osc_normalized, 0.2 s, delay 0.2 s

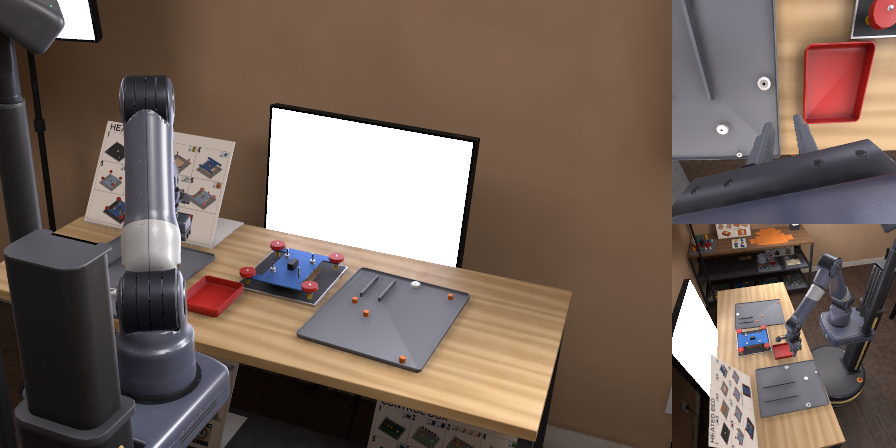R 439 224 98, 1 -1 -100, 25 -97 1, 29. Base. Camera -966 -744 976, 85 33 -42, 37 -93 3

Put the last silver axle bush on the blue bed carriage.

[-0.206, 0.206, -0.003, -0.003, -0.002, -0.122, 0.47, 0.000, 0.000, 0.000]
